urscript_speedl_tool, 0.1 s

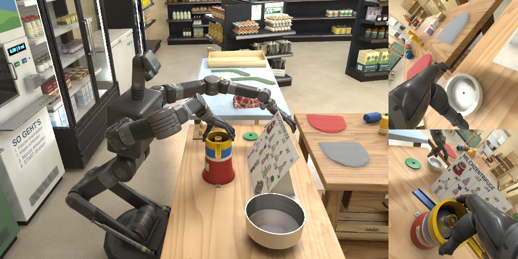R 83 717 1257, 0 100 0, 98 0 20, 96, tips 14 -22 118, 21 113 121, 4 111 123, -12 107 122, -28 102 103. L 449 849 1554, 0 100 0, -91 0 41, 96, tips 15 30 113, 21 -123 113, 4 -124 113, -13 -125 110, -29 -120 89. Base. Camera 922, -2 47 88, 100 4 0

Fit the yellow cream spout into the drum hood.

speedl(in_tool([0.000, 0.002, 0.004, 0.00, 0.00, 0.00]), a=5) # right
rq_move(0) # right
set_thumb([0.018, -0.032, -0.010]) # right
set_index([0.005, 0.038, -0.010]) # right
set_middle([0.000, 0.025, -0.010]) # right
set_ring([-0.008, 0.027, -0.005]) # right
set_little([0.000, 0.000, 0.000]) # right
speedl(in_tool([0.003, 0.001, 0.069, 0.00, 0.00, 0.00]), a=5) # left
rq_move(0) # left
set_thumb([0.000, 0.000, 0.000]) # left
set_index([0.000, 0.000, 0.000]) # left
set_middle([0.000, 0.000, 0.000]) # left
set_ring([0.000, 0.000, 0.000]) # left
set_little([0.000, 0.000, 0.000]) # left
set_base([0.000, 0.000, 0.00])
